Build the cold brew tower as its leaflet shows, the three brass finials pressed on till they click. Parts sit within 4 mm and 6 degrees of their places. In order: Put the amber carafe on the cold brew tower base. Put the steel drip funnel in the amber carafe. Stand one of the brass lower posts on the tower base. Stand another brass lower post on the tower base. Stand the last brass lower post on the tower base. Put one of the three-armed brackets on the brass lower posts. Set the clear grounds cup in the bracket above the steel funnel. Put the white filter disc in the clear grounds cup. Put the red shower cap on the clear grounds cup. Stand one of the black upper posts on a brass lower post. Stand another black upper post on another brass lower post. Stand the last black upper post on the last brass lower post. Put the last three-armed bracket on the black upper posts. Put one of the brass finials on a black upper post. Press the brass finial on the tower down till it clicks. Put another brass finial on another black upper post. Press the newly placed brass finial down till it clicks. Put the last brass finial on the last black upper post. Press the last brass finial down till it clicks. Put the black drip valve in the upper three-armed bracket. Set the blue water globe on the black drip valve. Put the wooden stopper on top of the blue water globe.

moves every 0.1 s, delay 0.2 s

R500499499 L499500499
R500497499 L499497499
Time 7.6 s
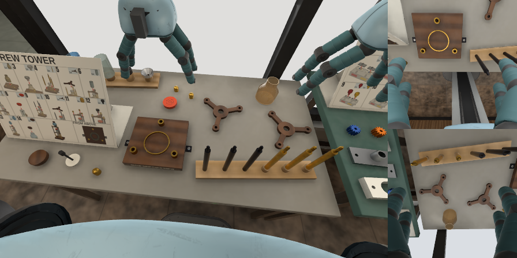C558 R565552305500600500401500511112t519434631i519566631m481566631r481434631e607499241 L483556320500600500599500489112t519566631i519434631m481434631r481566631e412515295

R499491499e500491501 L499491499e500492500
R499482499e499482501 L500482499e501482500
R499473499e499474501 L500473499e501475500
R500467498e499471500 L500467499e502472500
R500467498e499471500 L499467499e501471500
R499470499e499471501 L499470499e501472500
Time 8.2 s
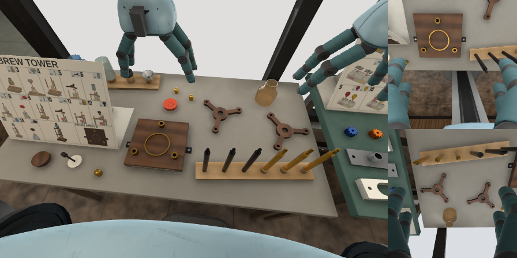C558 R565552305500600500401500511112t519434631i519566631m481566631r481434631e607499241 L483555320500600500599500489112t519566631i519434631m481434631r481566631e412515295

R499471499e499472501 L499471499e500472500
R499473499e500472501 L500473499e500473501
R500477499e501473502 L500477499e499474501
Re501481502 L500485498e499482501
R500493499
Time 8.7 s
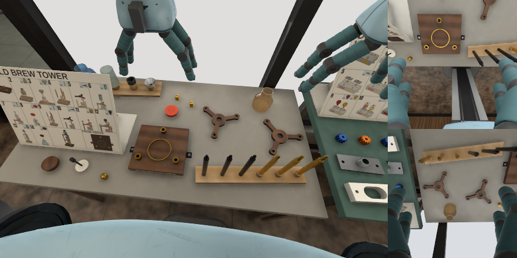C558 R565550305500600500401500511112t519434631i519566631m481566631r481434631e607499241 L483554320500600500599500489112t519566631i519434631m481434631r481566631e412515295

L499498499
R499498499
hold
hold
hold
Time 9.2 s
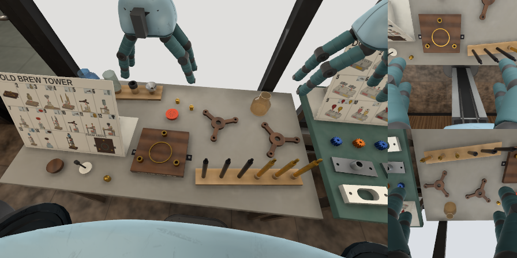C558 R565552305500600500401500511112t519434631i519566631m481566631r481434631e607499241 L483556320500600500599500489112t519566631i519434631m481434631r481566631e412515295

B502502500
B510508500
B521518501
B531527501
B538533501
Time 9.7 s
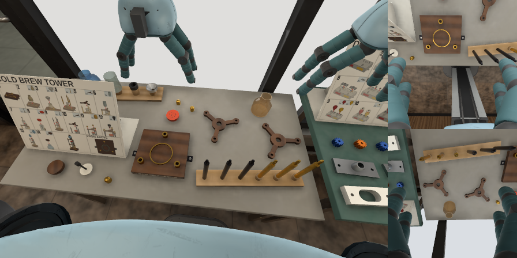C558 R565552305499600500401499511112t519434631i519566631m481566631r481434631e607499242 L483555320500600500599500489112t519566631i519434631m481434631r481566631e412516296

B542537501
B543537502
B540535501
B534529501
B525522501
